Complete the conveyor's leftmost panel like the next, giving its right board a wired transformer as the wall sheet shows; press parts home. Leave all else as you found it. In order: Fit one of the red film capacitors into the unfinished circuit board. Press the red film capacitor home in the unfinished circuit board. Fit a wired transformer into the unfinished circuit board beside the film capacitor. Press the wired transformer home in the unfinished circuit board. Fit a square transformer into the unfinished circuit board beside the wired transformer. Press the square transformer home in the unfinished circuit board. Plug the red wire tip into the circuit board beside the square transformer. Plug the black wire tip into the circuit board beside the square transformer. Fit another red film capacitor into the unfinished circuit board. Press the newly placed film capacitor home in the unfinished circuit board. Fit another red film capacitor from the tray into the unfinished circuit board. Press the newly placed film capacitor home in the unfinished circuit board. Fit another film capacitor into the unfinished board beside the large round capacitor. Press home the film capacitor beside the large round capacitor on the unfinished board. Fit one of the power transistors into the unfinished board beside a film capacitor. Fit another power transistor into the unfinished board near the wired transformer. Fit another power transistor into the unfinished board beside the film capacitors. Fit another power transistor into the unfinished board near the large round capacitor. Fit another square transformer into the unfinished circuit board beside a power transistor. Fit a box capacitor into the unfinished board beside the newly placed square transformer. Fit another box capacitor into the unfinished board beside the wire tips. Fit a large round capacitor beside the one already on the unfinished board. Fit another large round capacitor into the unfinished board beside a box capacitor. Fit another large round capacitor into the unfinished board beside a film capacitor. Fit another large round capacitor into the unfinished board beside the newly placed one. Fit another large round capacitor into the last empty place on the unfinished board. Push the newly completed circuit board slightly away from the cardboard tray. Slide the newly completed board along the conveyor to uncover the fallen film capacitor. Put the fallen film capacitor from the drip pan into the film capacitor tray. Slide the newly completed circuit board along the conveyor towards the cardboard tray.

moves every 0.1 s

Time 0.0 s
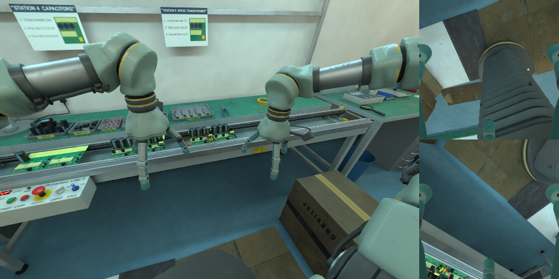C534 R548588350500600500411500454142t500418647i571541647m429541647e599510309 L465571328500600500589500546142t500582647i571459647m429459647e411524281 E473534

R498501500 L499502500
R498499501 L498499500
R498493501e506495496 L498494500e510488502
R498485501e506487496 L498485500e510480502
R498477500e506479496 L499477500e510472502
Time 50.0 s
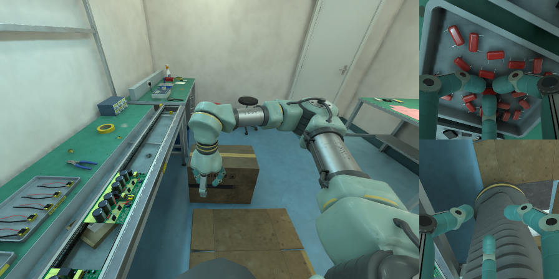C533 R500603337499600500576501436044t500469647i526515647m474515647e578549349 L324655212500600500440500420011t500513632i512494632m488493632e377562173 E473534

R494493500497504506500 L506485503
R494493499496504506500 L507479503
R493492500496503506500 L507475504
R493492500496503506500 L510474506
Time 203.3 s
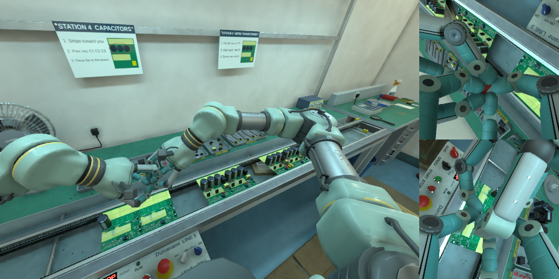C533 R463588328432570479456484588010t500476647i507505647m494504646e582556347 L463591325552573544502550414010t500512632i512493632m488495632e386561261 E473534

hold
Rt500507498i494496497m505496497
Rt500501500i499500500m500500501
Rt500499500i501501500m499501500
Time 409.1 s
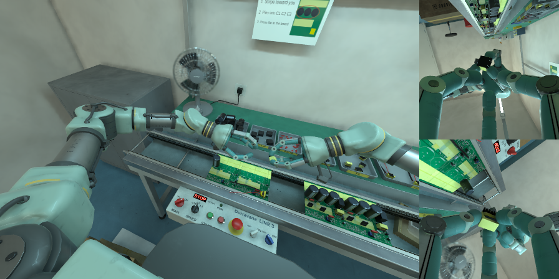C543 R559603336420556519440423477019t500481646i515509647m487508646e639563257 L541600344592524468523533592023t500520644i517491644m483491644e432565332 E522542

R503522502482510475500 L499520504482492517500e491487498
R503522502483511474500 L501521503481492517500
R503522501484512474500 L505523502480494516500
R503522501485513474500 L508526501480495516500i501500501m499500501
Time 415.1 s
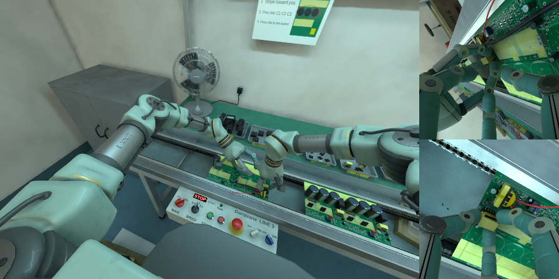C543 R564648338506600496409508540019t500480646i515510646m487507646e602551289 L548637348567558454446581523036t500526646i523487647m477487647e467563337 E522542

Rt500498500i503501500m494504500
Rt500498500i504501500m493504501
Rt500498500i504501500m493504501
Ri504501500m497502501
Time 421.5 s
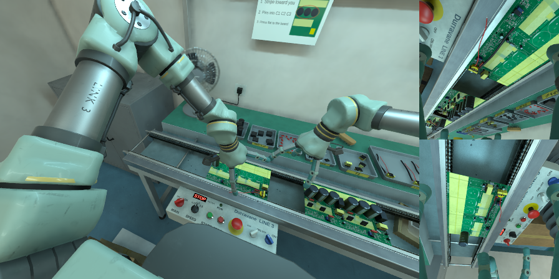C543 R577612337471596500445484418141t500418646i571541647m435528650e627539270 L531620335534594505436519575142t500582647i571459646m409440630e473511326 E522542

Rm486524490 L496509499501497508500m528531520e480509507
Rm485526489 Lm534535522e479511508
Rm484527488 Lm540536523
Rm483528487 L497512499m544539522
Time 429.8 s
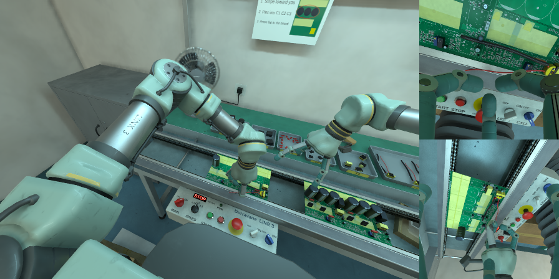C543 R582609337467594501450484415142t500418646i571541647m429541646e630539267 L535641331501600500590499543017t500517633i514492632m486492632e485540334 E522542

L503504499500511502500
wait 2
L501501500
L502501500500500500500
hold
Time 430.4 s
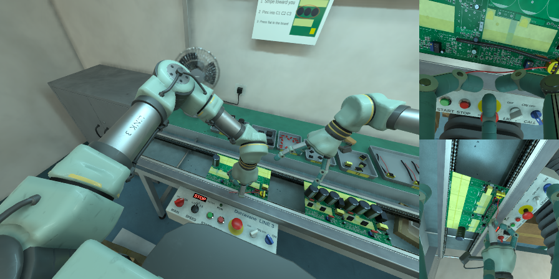C543 R582609337467594501450484415142t500418646i571541647m429541646e630539267 L535642331500600500594500534017t500517633i514492633m486492632e487540333 E522542

hold
hold
hold
L500501500
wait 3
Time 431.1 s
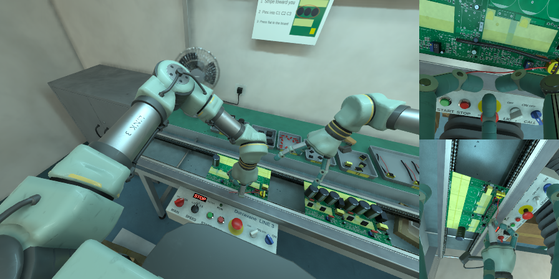C543 R582609337467594501450484415142t500418646i571541647m429541646e630539267 L535642331500600500594500534017t500517633i514492633m486492632e487541333 E522542

L502509501499502501500
L502518501499504501500e474518509
L501523501e472524510
L501520500e470523510
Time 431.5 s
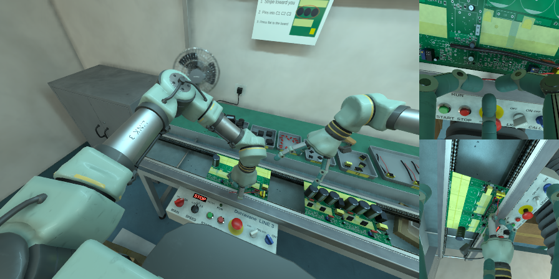C543 R582609337467594501450484415142t500418646i571541647m429541646e630540267 L535648331499600499595501531017t500517633i514492633m486492632e487546334 E522542

L501515500e472514508
R501501499 L501512499
L501510499500500500500
L502507500
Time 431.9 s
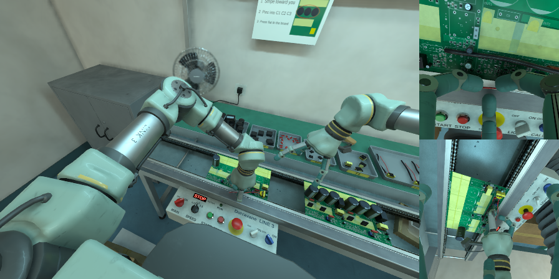C543 R582609337467594501450484415142t500418646i571541647m429541646e630540267 L535651331499600499595501531017t500517633i514492633m486492632e487550334 E522542

L501505500
hold
hold
hold
Lt500495500i496502500m504502500
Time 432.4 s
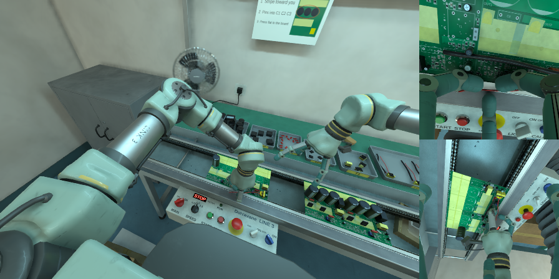C543 R582609337467594501450484415142t500418646i571541647m429541646e630540267 L535652331499600499595501531016t500517633i514492632m486492632e487551334 E522542

hold
Lt500495500i496502500
Lt500496500i496502500m504502500
Lt500496500i496502500m504502500
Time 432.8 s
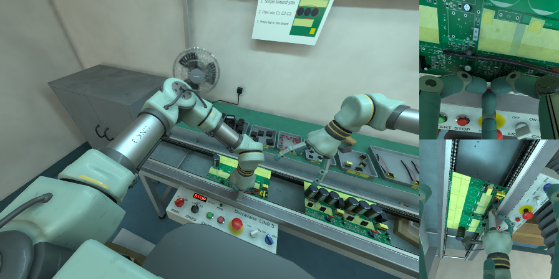C543 R582609337467594501450484415142t500418646i571541647m429541646e630540267 L535652331499600499595501531005t500510632i509494632m491494632e487551334 E522542

Lt500496500i496502500m504502500
Lt500496500i496502500m504503500
Lt500495500i496503500m504503500
Lt500495500i496503500m504503500
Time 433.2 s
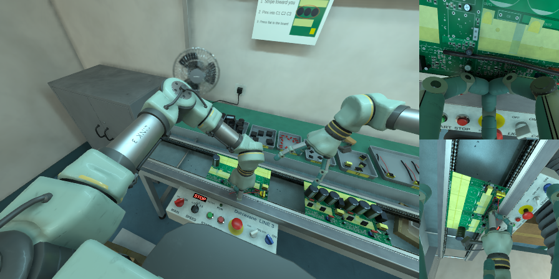C543 R582609337467594501450484415142t500418646i571541647m429541646e630540267 L535652332499600499595501531000t500507633i507496634m493496634e487551334 E522542

Lt500494499i495503499m505503499
Lt500499499i494504499m506504499
hold
Lt500496497i495503496m505503496
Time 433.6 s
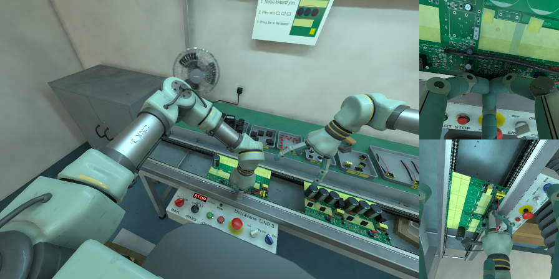C543 R582609337467594501450484415142t500418646i571541647m429541646e630540267 L535651332499600499595501531000t500508635i506497635m494497635e487550335 E522542

Lt500491494i492504492m509505492
Lt500488492i488506489m513507489
Lt500488492i487507488m514508488
hold
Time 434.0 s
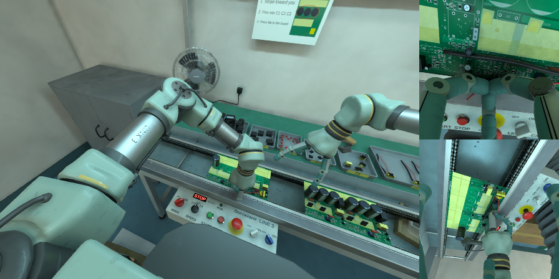C543 R582609337467594501450484415142t500418646i571541647m429541646e630540267 L535652332499600499595501531000t500506634i506496634m494496634e487551334 E522542

hold
hold
hold
hold
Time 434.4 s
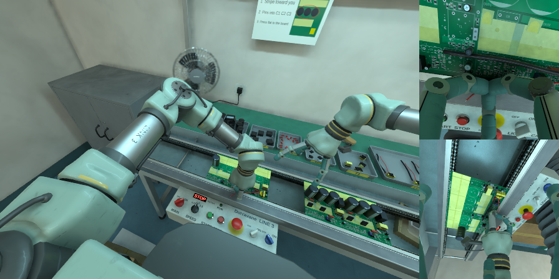C543 R582609337467594501450484415142t500418646i571541647m429541646e630540267 L535652332499600499595501531000t500506634i506496634m494496634e487551335 E522542

hold
R495505505499494503500t500507500i494497500m506496500 L501502500
R488510511499489506500t500513500i490494500m511494500 L501501500
R483513516498485508500t500512500m510494500 L501500500
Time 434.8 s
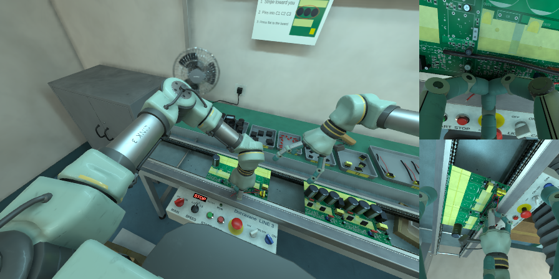C543 R578611339463593497458481411130t500427647i564537647m437536647e628542270 L535652332499600499595501531000t500506634i506496634m494496634e487551335 E522542

R482513517498484509500t500510500i491495499m510495500 L501499500
R482513516499484509500t500506500i491495500m510494500 L501497499
R483513514499485510500t500505500i491494500m510494500 L502494499
R486511511500488508500t500505500i490494500m510494500 L502492499
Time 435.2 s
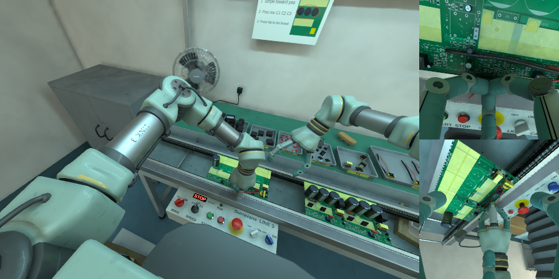C543 R572615345454588487479475405108t500436647i553531647m448530647e617549280 L535650331499600499595501531000t500506634i506496634m494496634e487550334 E522542

R489508508500491507500t500506500i490494500m510494500 L503492499
R494505503t500507500i490495500m510494500 L502495499
R498503500500498502500t500508500i490494500m510494499
Rt500509500i490494497m510494495
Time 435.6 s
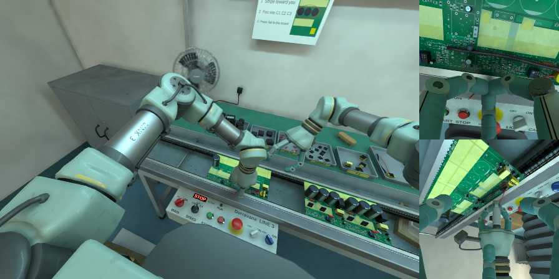C543 R569617347451585484486474404085t500444647i542524647m460523646e611553284 L536648331499600499595501531000t500506634i506496634m494496634e487548334 E522542

Rt500509500i490494493m510494491
Rt500509500i490495490m506497494
Rt500510497i495497494m504498494
Rt500512492i497498496
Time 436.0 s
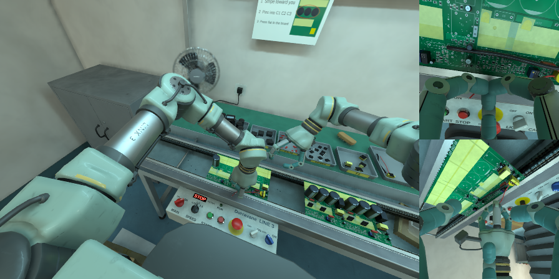C543 R569617347451585484486474404062t500456645i531518638m468518638e611553284 L536648331499600499595501531000t500506634i506496634m494496634e487548334 E522542

R500501496t500509493i499499499m501499499
Rt500510500i488493494m512493494
Rt500499502i500500499m500500499
Rt500502497i501500500m500500499
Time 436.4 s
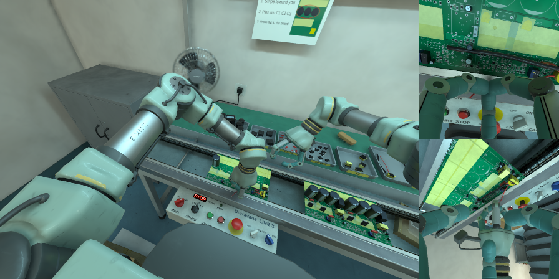C543 R569617347451585484486474404048t500464643i526515635m474515635e611553284 L536648331499600499595501531000t500506634i506496634m494496634e487548334 E522542

Rt500499496i506504502m494503502
Rt500501495
hold
hold
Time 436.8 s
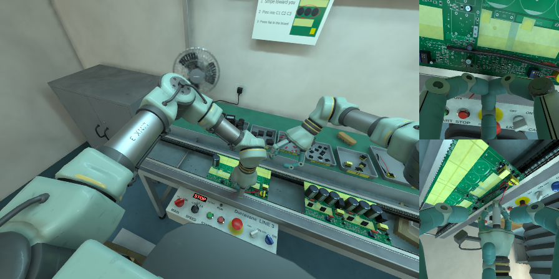C543 R569617347451586484486474404055t500465637i530518637m469517636e611553284 L536648331499600498595501531000t500506634i506496634m494496634e487548334 E522542

hold
hold
L504494500500502497500
L507487500500503494500
L508485501500506489500
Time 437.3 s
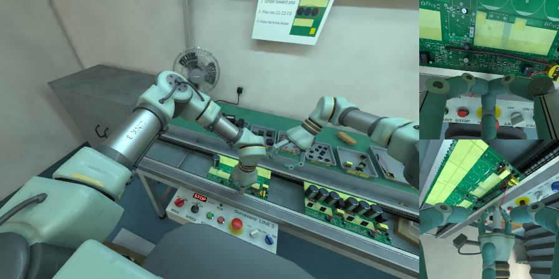C543 R569617347451585484486474404055t500464637i531518637m469517636e611553284 L537645331504600498596497529000t500506634i506496634m494496634e485547334 E522542

L508489501500508485500
L507493501500509482500
L507494501499510481500
L506495501499510481500
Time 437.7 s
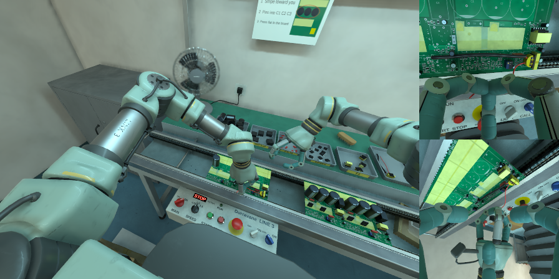C543 R569617347451586484486474404055t500464637i531518637m469517636e611553284 L540642332526596496595475517000t500506634i506496634m494496634e474548337 E522542

R501501497 L506496501499510481500
L505497500498509481500
L504498499498509481500
L503500498498510481500
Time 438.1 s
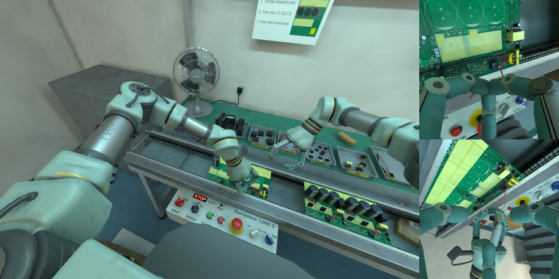C543 R569617347451586484486474404055t500464637i531518637m469517636e612553284 L542640333548587490588452507000t500506634i506496634m494496634e461554338 E522542

L503501498498510482500
L502502499497510482500
L502502500496509482500
L501503500496509481500
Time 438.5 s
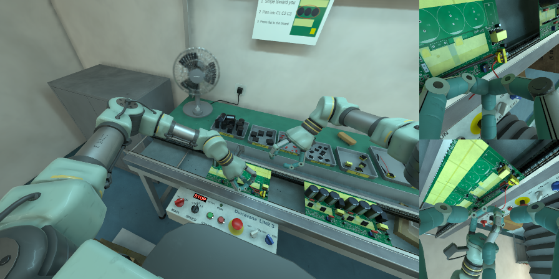C543 R569617347451586484486474404055t500464637i531518637m469517636e612553284 L543640333565573480575433498000t500506634i506496634m494496634e450564336 E522542

L501503500497509481500
L499504501497509481500
L499504501497508483500
L500503500498505488500
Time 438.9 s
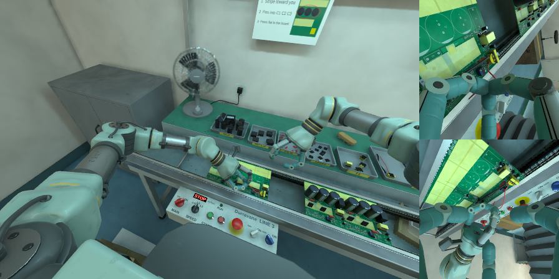C543 R569617347451586484486474404055t500464637i531518637m469517636e612553284 L543640334576558470559419495000t500506634i506496634m494496634e441581331 E522542

L501502498499503494500
L502501497
hold
hold
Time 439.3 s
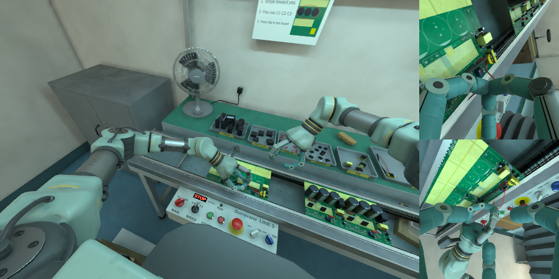C543 R569617347451586484486474404055t500464637i531518637m469517636e612553284 L543640335579553468554416494000t500506634i506496634m494496634e440585330 E522542

hold
hold
L502501496
L502501495
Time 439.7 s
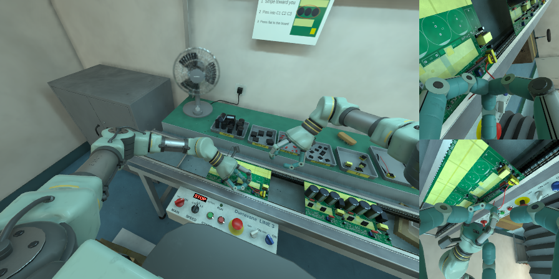C543 R569617347451586484486474404055t500464637i531518637m469517636e612553284 L543641334579553468554416494000t500506634i506496634m494496634e440585330 E522542

hold
hold
hold
hold
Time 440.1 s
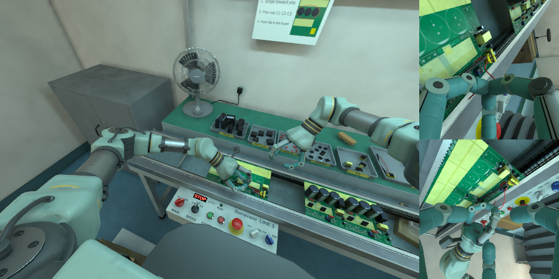C543 R569617347451586484486474404055t500464637i531518637m469517636e612553284 L543641334579553468554416494000t500506634i506496634m494496634e440585330 E522542

hold
hold
L501501497506502501500
L501502497512505501500
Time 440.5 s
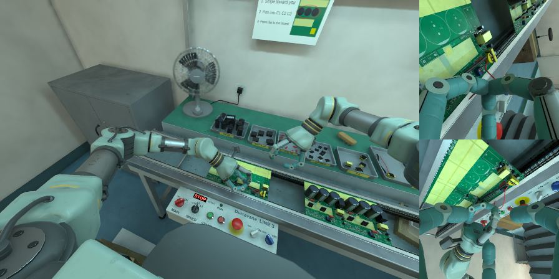C543 R569617347451586484486474404055t500464637i531518637m469517636e612553284 L543641334578554469554416490000t500506634i506496634m494496634e440585330 E522542

L502502497516507502500
L503503496516508502500
L503503496516509503500
L502504496515508503500
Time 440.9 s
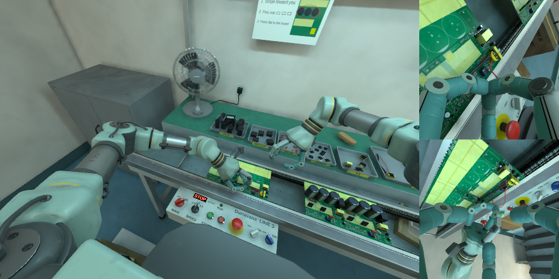C543 R569617347451586484486474404055t500464637i531518637m469517636e612553284 L543642334574562473553422467000t500506634i506496634m494496634e442581332 E522542

L502504497510506502500
L502506496
hold
hold
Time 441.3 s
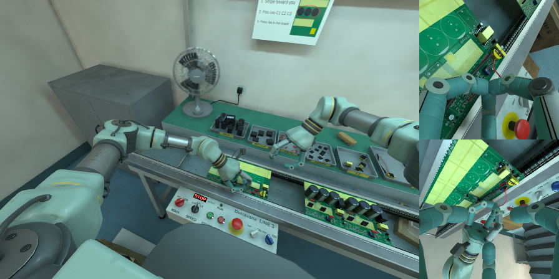C543 R569617347451586484486474404055t500464637i531518637m469517636e612553284 L543643334572564474553425460000t500506634i506496634m494496634e443580332 E522542

hold
hold
hold
L501500498
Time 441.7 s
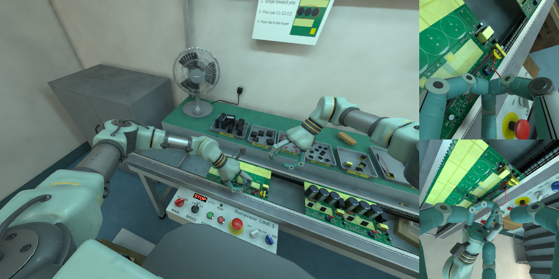C543 R569617347451586484486474404055t500464637i531518637m469517636e612553284 L543643334572564474553425460000t500506634i506496634m494496634e443580332 E522542

hold
hold
hold
Li488508489m513508489
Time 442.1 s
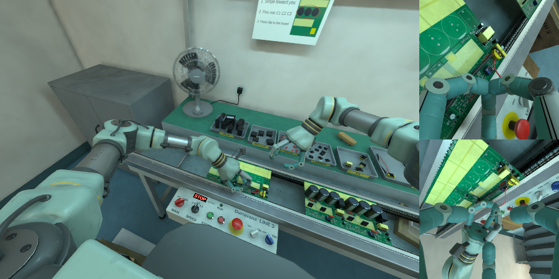C543 R569617347451586484486474404055t500464637i531518637m469517636e612553284 L543643334572564474553425460000t500506634i506496634m494496634e443580332 E522542

Lt500495495i493505492m507505492
Lt500506498i503499496m497499496
Lt500513499i510495498m490495498
Lt500514500i512494500m488494500
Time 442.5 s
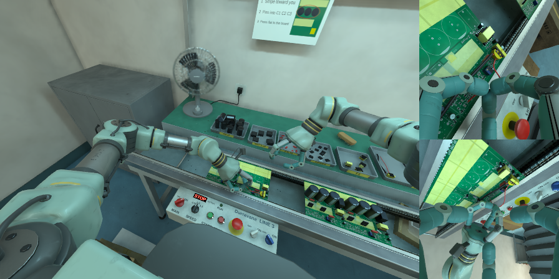C543 R569617347451586484486474404055t500464637i531518637m469517636e612553284 L543643334572564474553425460008t500513632i510494631m490494632e443580332 E522542

Lt500511501m490494501
Lt500504500i505497501m495497501
Li501499500m499499500
hold
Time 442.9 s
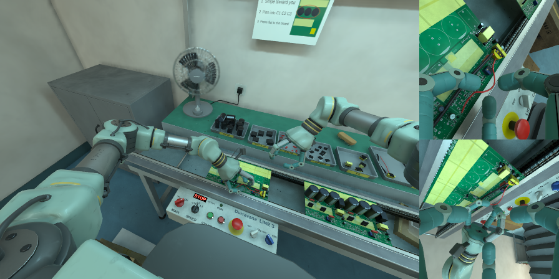C543 R569617347451586484486474404055t500464637i531518637m469517636e612553284 L543643334572564474553425460024t500520632i517490633m483490633e443580332 E522542

L500499497
L497497498
L494493500
L492491501
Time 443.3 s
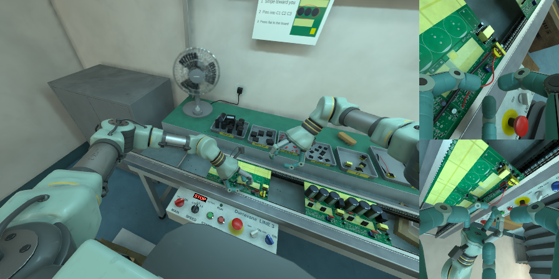C543 R569617347451586484486474404055t500464637i531518637m469517636e612553284 L541641335572564474553425460023t500520632i517490633m483490633e441579332 E522542

L489489502
L487488502
L486487503
L487488502
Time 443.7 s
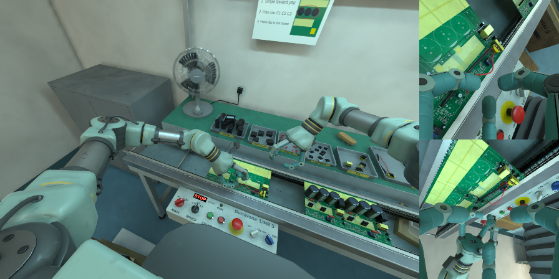C543 R569617347451586484486474404055t500464637i531518637m469517636e612553284 L536637337572564474553425460023t500520632i517490633m483490633e436576331 E522542

L492492500
hold
hold
hold
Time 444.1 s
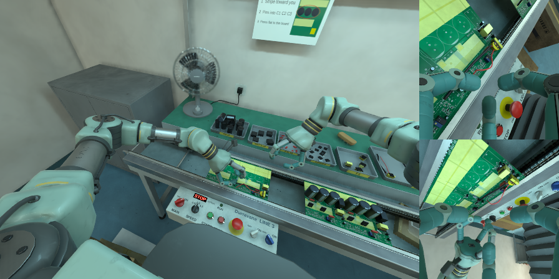C543 R569617347451586484486474404055t500464637i531518637m469517636e612553284 L534635337572564474553425460023t500520632i517490633m483490633e434575331 E522542

hold
hold
hold
hold
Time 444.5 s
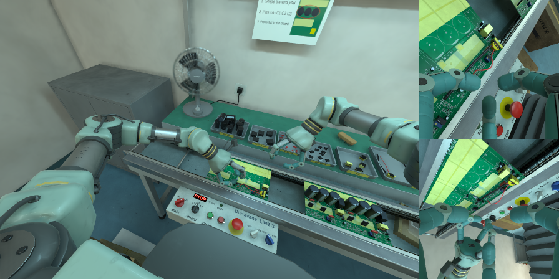C543 R569617347451586484486474404055t500464637i531518637m469517636e612553284 L534635337572564474553425460023t500520632i517490633m483490633e434575331 E522542

hold
hold
hold
hold
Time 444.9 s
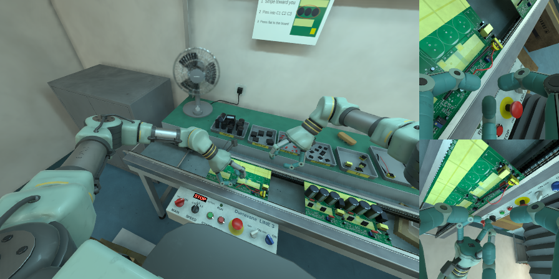C543 R569617347451586484486474404055t500464637i531518637m469517636e612553284 L534635337572564474553425460023t500520632i517490633m483490633e434575331 E522542

hold
hold
hold
hold
